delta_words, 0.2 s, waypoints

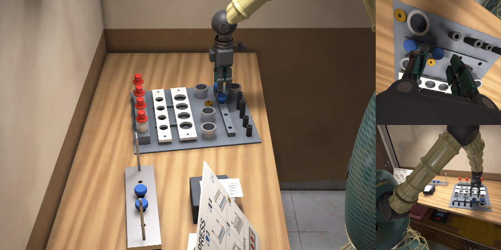R 110 975 1608, 0 100 0, 13 0 -99, 51. Base. Camera 1088, -1 59 81, 100 2 0

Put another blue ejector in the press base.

R right 1 down 7 away 1 tipaway 0 B500500500
